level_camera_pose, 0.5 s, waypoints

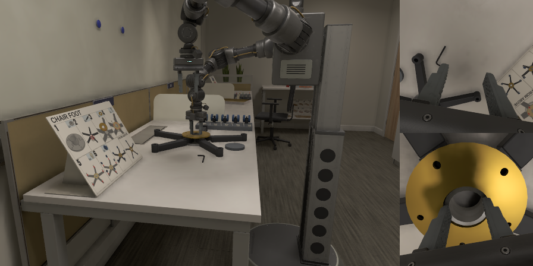R -20 373 1550, -1 100 0, 88 1 -47, 45. L -45 97 1128, 0 100 0, -97 0 -23, 50. Base. Camera 429, 0 24 97, 100 0 0
R495593637499600500588501453045 L489524532500600500403500477050 B500500500

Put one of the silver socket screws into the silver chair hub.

R495592637499600500588501453032
